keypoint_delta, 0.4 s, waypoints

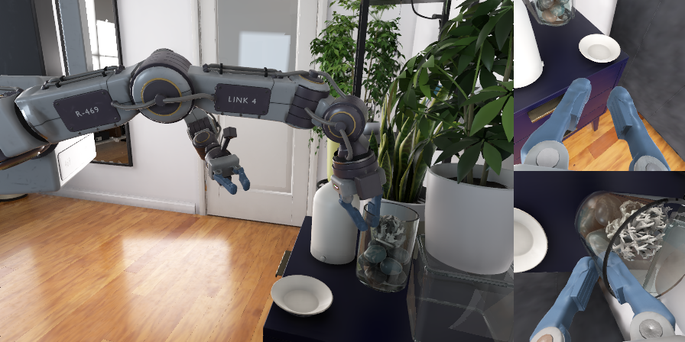R 185 222 493, 29 95 5, 94 -30 16, 3. L -39 226 688, 51 36 -78, -86 11 -51, 16. Base. Camera 1023, 0 27 96, 100 -1 0

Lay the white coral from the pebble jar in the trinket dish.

R398498603505498475495500458 L501500500 B500500500
